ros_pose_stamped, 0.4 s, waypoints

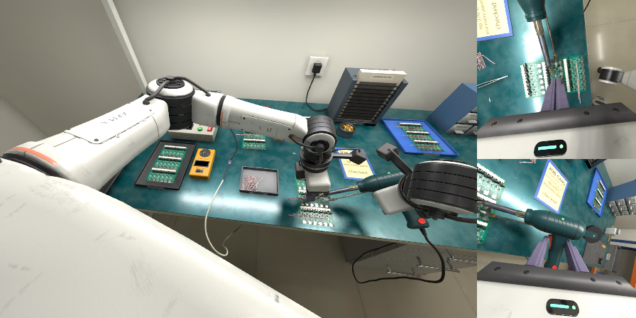R 519 -242 114, 56 -33 -76, 42 -68 60, 43. L 471 -49 28, 8 -23 -97, -94 -35 0, 1. Base. Head 27 50. Camera 139 35 515, 57 29 -76, 45 -89 0
right_pose: {position: {x: 0.5186, y: -0.2419, z: 0.1135}, orientation: {x: 0.889, y: 0.304, z: 0.224, w: 0.260}}
right_gripper: {position: 0.0432}
left_pose: {position: {x: 0.4711, y: -0.0490, z: 0.0276}, orientation: {x: 0.817, y: -0.564, z: 0.100, w: 0.071}}
left_gripper: {position: 0.0014}
base: {forward: 0.0000, left: 0.0000, turn_left: 0.000}
head: {pan: 0.471, tilt: 0.871}

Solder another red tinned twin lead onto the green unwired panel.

right_pose: {position: {x: 0.5184, y: -0.2398, z: 0.1049}, orientation: {x: 0.887, y: 0.301, z: 0.228, w: 0.265}}
right_gripper: {position: 0.0375}
left_pose: {position: {x: 0.4718, y: -0.0502, z: 0.0223}, orientation: {x: 0.819, y: -0.559, z: 0.101, w: 0.074}}
left_gripper: {position: 0.0026}
head: {pan: 0.468, tilt: 0.871}
